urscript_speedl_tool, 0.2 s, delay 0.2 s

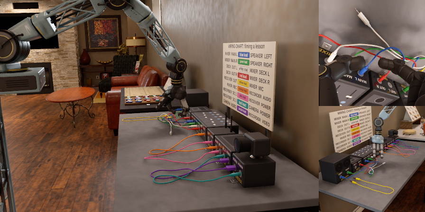R 84 373 1572, 0 98 19, -67 -14 73, 23, tips 0 -24 158, 30 124 158, 0 22 160, -30 125 157. Camera 469, -1 20 98, 100 3 0

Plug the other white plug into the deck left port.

speedl(in_tool([0.018, 0.011, 0.005, 0.11, 0.70, -0.85]), a=5)
rq_move(217)
set_thumb([0.000, 0.000, 0.000])
set_index([0.000, 0.000, 0.000])
set_middle([0.000, 0.000, 0.000])
set_ring([0.000, 0.000, 0.000])
